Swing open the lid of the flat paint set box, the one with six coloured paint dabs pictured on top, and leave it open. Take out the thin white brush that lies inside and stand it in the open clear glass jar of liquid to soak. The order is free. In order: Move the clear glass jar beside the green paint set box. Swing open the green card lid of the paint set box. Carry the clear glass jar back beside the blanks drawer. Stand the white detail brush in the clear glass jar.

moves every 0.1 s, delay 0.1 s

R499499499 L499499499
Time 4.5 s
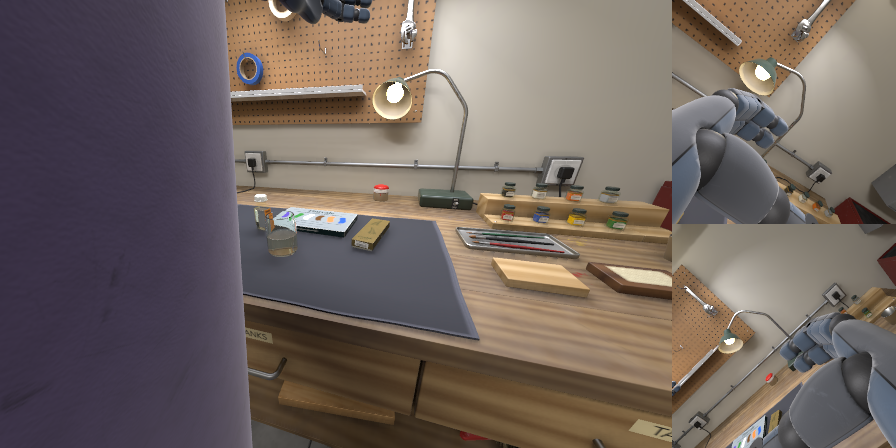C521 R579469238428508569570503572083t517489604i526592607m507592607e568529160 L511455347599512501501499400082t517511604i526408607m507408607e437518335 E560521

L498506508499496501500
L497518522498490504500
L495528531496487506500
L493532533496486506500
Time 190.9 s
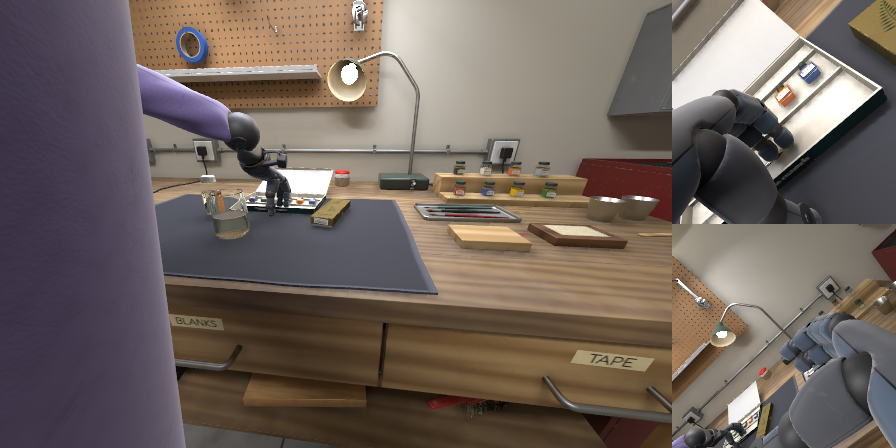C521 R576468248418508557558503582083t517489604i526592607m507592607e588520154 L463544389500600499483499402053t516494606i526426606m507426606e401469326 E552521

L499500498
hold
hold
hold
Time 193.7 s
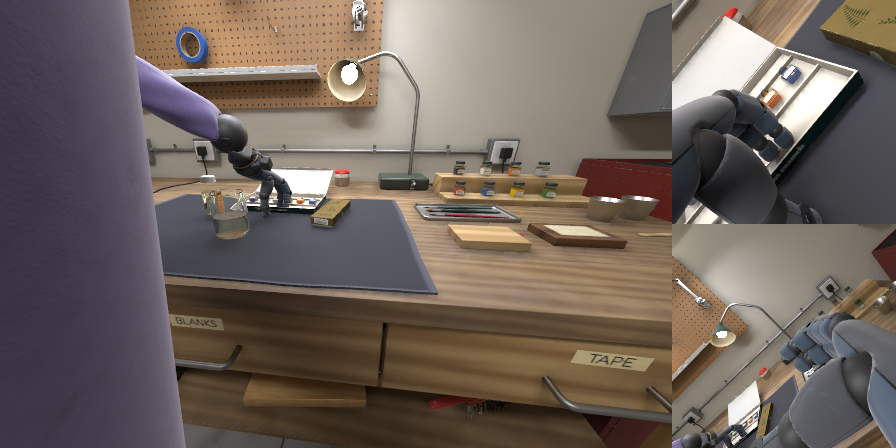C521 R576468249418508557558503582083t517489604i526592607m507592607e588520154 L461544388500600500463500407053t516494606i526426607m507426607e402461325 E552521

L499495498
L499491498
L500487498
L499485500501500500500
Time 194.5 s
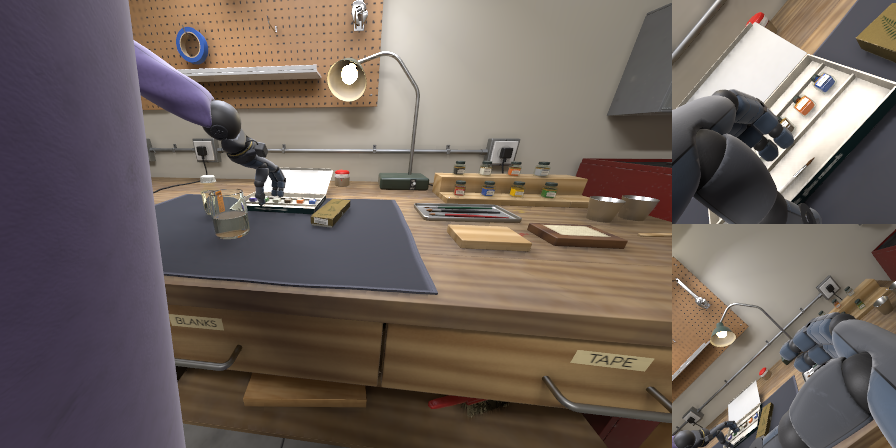C521 R575468248418508557558503582083t517489604i526592607m507592607e588520154 L454535395503600509471509405053t516494606i526425607m507425607e400455323 E552521

L480494517508494498500m500501500
L483497514507495498500
L485499511507496498500
L486500509506496499500
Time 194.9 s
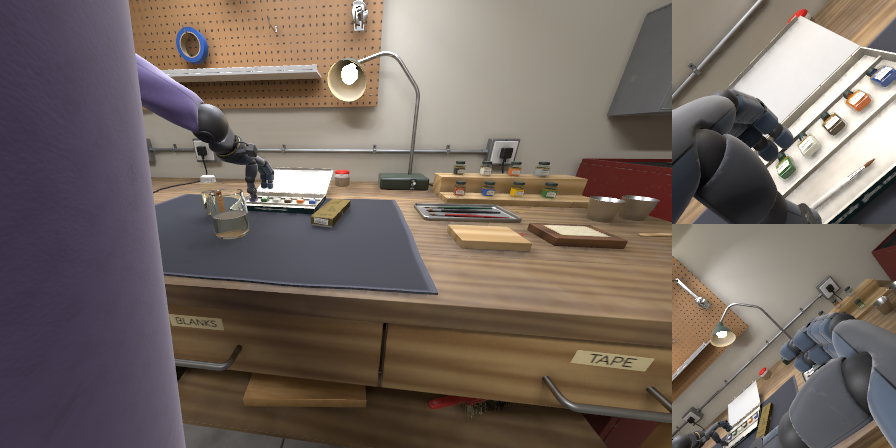C521 R576468249418508557558503582083t517489604i526592607m507592607e588520154 L448535402504598518478519404053t516494606i526426606m507426606e398457322 E552521

L488501508506496499500
L489503506505496499500
L491505505503498499500
L493505504
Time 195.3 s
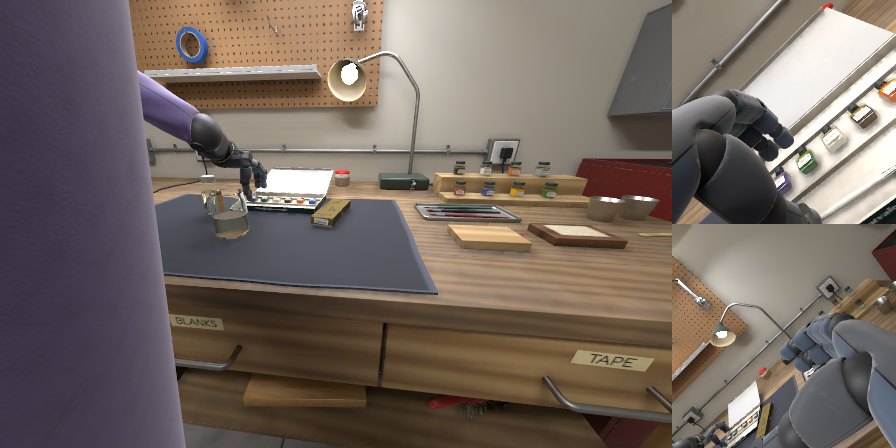C521 R576468249418508557558503582083t517489604i526592607m507592607e588520154 L443537405505597525483525405053t516494606i526426606m507426606e396461321 E552521

L496503502
L498500499
hold
hold
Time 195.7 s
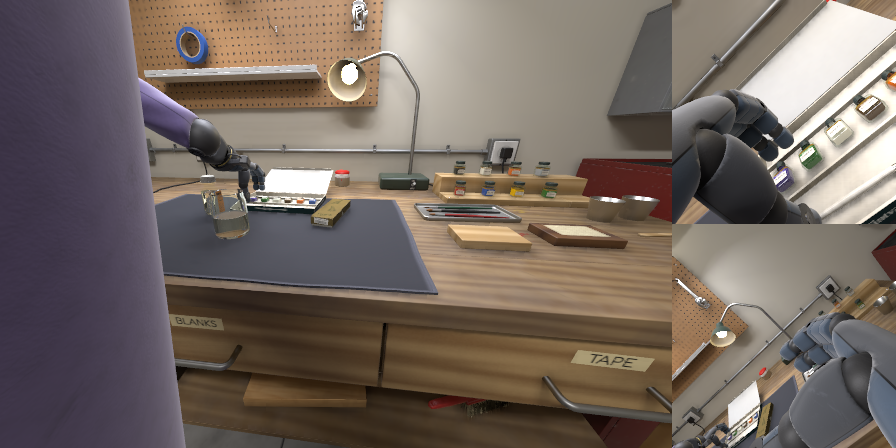C521 R576468248418508557558503582083t517489604i526592607m507592607e588520154 L442538406505597525483525405053t516494606i526426606m507426606e396462322 E552521

hold
L500498499
L500498500t500512500i500488500m500488500
L500498501499500500500t500517498i500482500m500482500
L501498501i500485500m500486500
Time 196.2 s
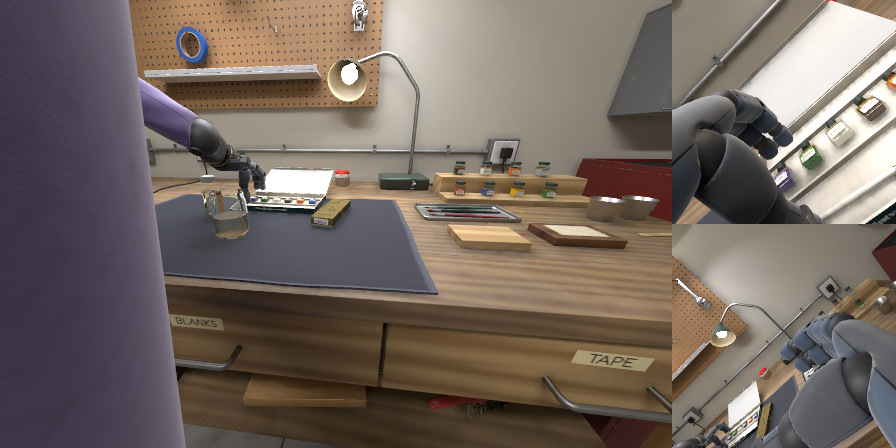C521 R576468249418508557558503582083t517489604i526592607m507592607e588520154 L442538407505597524483525405073t516504606i526416607m507416607e397462322 E552521

L501499502498500501500m500492499
L500498502498500501500m500498500
L500499501498500500500m500499500
L500498502498500500500
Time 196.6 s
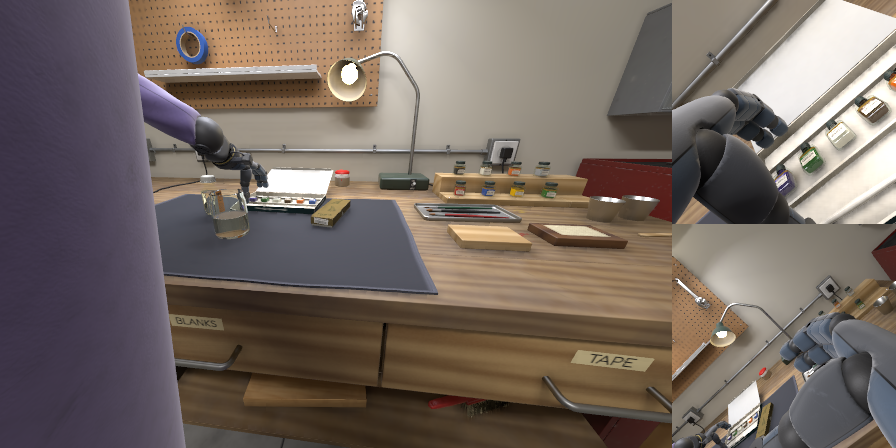C521 R576468248418508557558503582083t517489604i526592607m507592607e588520154 L442538408504598521483522404082t516511604i526408607m507408607e398463323 E552521

L501498502
L500498502499500501500
L500498502498500500500
L501498502498500500500
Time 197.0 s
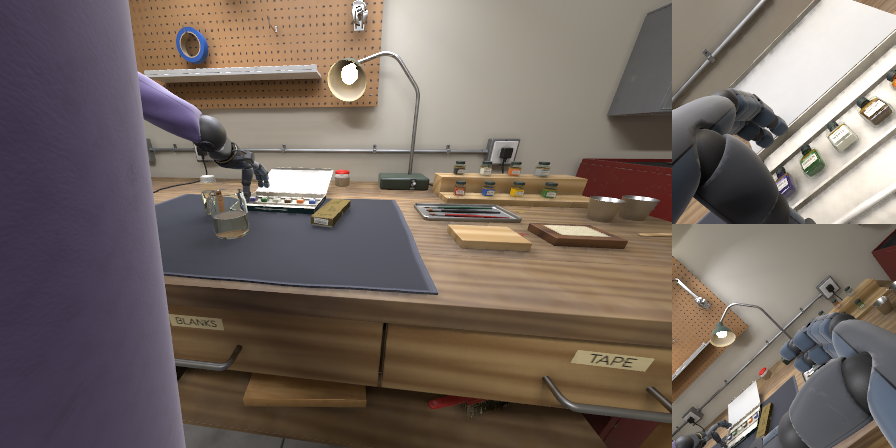C521 R576468249418508557558503582083t517489604i526592607m507592607e588520154 L443538410504598519482519403082t516511604i526408607m507408607e399464324 E552521

L501498502498500500500
hold
hold
hold
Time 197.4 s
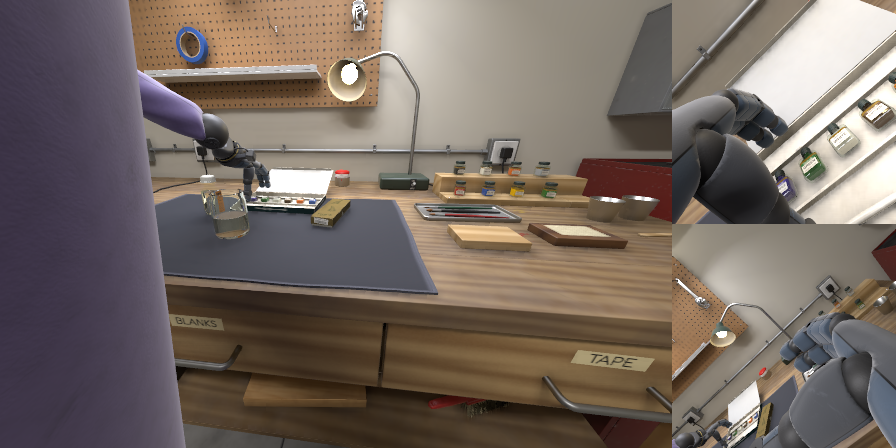C521 R576468248418508557558503582083t517489604i526592607m507592607e588520154 L443538410504598517482517403082t516511604i526408607m507408607e399465324 E552521

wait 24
L499503499
L499507499
L500508499500500501500
L500506499
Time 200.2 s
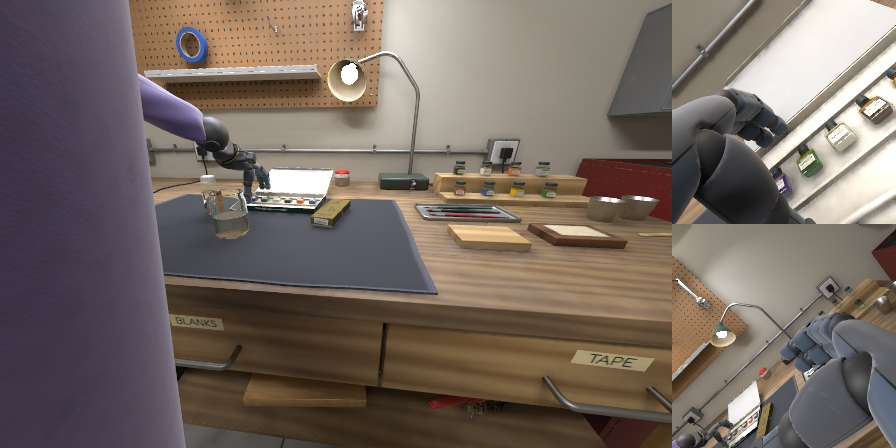C521 R576468249418508557558503582083t517489604i526592607m507592607e588520154 L443540411503599517482517403082t516511604i526408607m507408607e399468325 E552521

L500504500
L500500501
L500499502
L501498502
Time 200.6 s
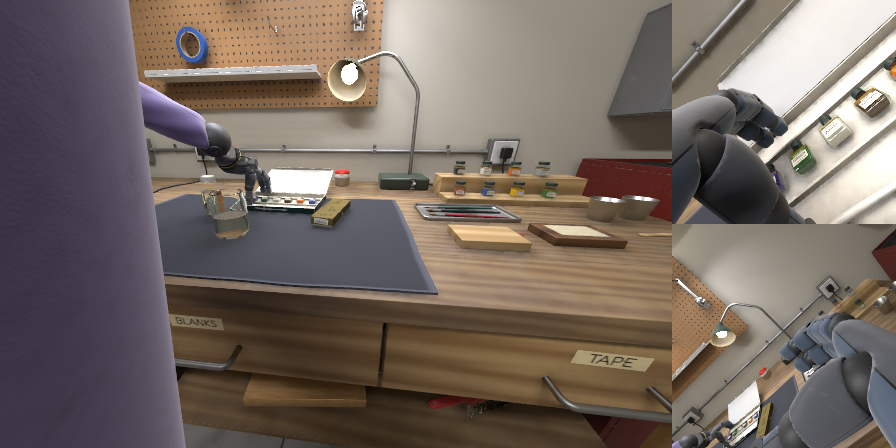C521 R576468249418508557558503582083t517489604i526592607m507592607e588520154 L443542411503599517482517403082t516511604i526408607m507408607e399470325 E552521

L501498502
L500498503
L500498503
L501498503
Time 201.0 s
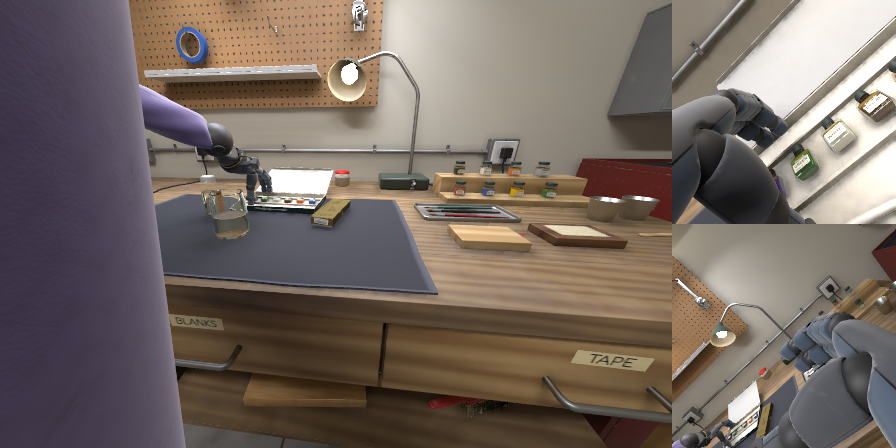C521 R576468249418508557558503582083t517489604i526592607m507592607e588520154 L443542413503599517482517403082t516511604i526408607m507408607e399473326 E552521

L501498502
L501499502
hold
hold
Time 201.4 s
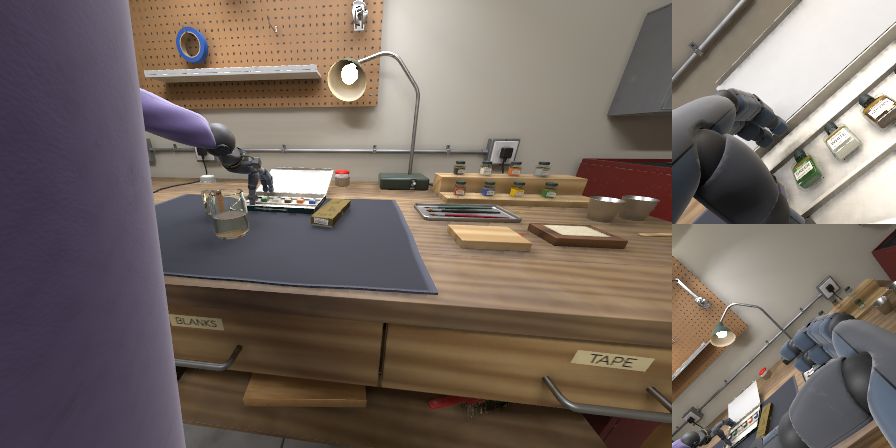C521 R576468248418508557558503582083t517489604i526592607m507592607e588520154 L444543415503599517482517403082t516511604i526408607m507408607e400477326 E552521

hold
hold
hold
hold
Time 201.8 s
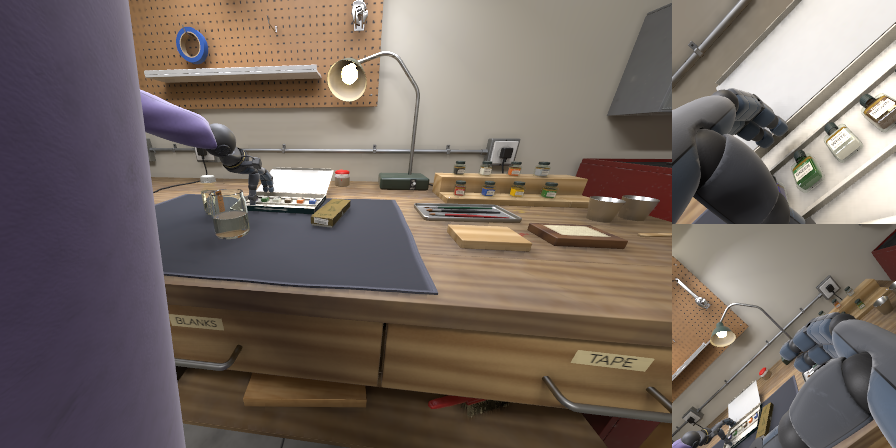C521 R576468249418508557558503582083t517489604i526592607m507592607e588520154 L444543415503599517482517403082t516511604i526408607m507408607e400477326 E552521

hold
hold
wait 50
L500497500
L500497501
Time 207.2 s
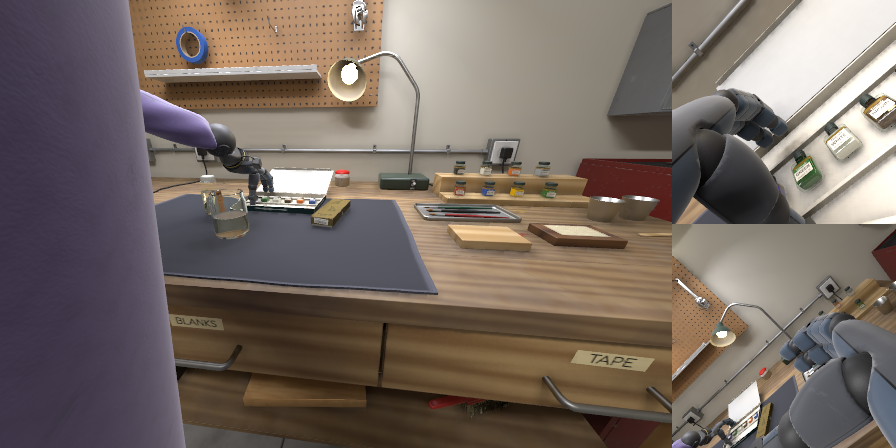C521 R576468249418508557558503582083t517489604i526592607m507592607e588520154 L444543415503599517482517403082t516511604i526408607m507408607e400477326 E552521

L500498501
L500498501
L500496500
L502493498
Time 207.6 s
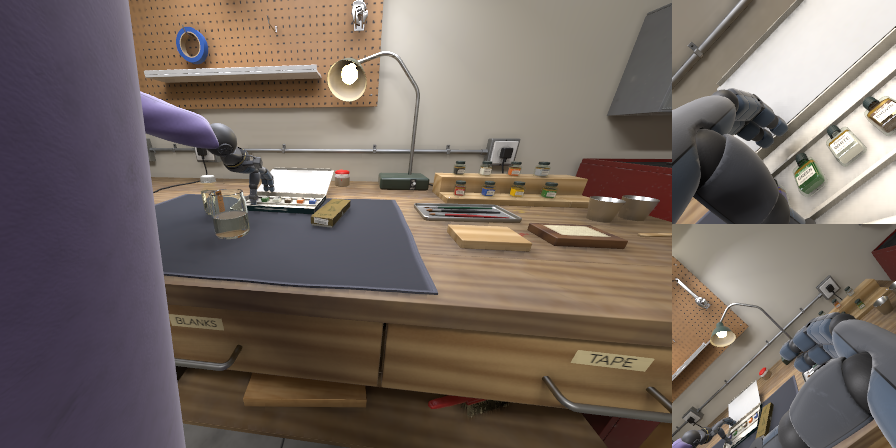C521 R576468249418508557558503582083t517489604i526592607m507592607e588520154 L444542416503599517482517403082t516511604i526408607m507408607e400479326 E552521

L511490493
L521489489501500499500
L524491489503500499500
L523494490504500499500
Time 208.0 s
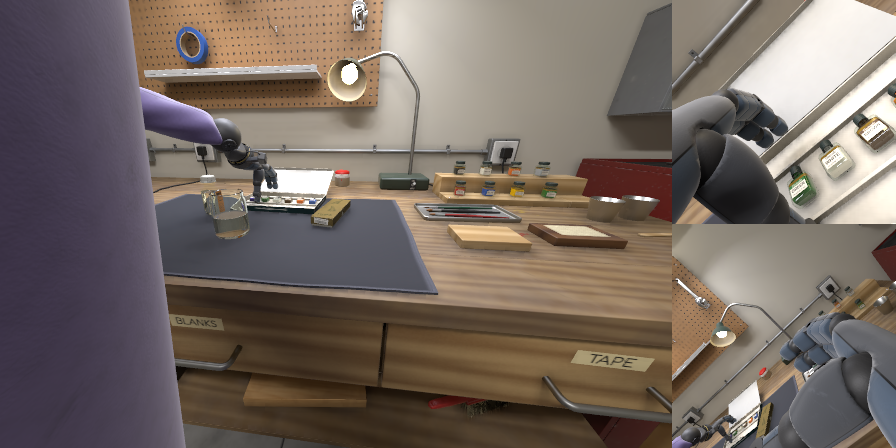C521 R576468248418508557558503582083t517489604i526592607m507592607e588520154 L451539414503598518482518403082t516511604i526408607m507408607e400478326 E552521

L520496491504500499500
L517496492504500500500
L515497493503500500500
L513498494503500499500
